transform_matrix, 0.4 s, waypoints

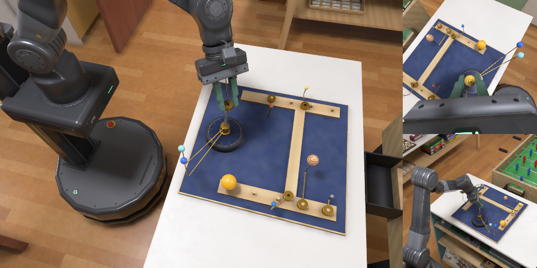R 604 -34 188, 29 -38 -88, -79 -61 0, 25. Camera 682 -452 758, -18 48 -86, 96 28 -4
matrix: 0.534 -0.794 0.289 0.604 -0.700 -0.608 -0.375 -0.034 0.474 -0.002 -0.881 0.188; gripper: 0.025

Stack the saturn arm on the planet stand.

matrix: 0.541 -0.789 0.292 0.598 -0.695 -0.615 -0.373 -0.025 0.474 -0.001 -0.881 0.182; gripper: 0.000
